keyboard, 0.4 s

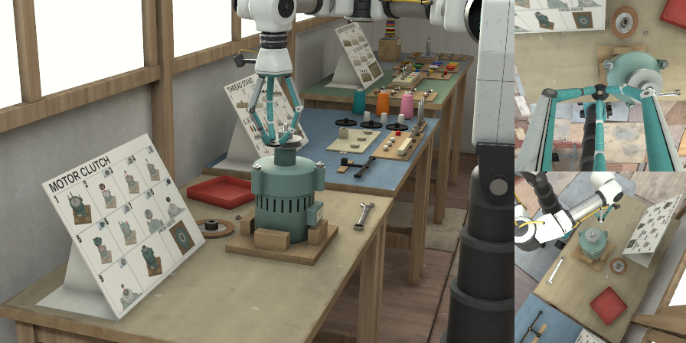R 38 408 1570, 1 100 0, 79 -1 62, 24, tips 0 -17 198, 15 10 198, -18 8 198. Base. Camera 696, 0 29 96, 100 -1 0

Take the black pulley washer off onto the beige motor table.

> a17 f79 s53 q5 x15 thumb 0 6 -2 index -8 -4 -4 middle 7 -4 -4
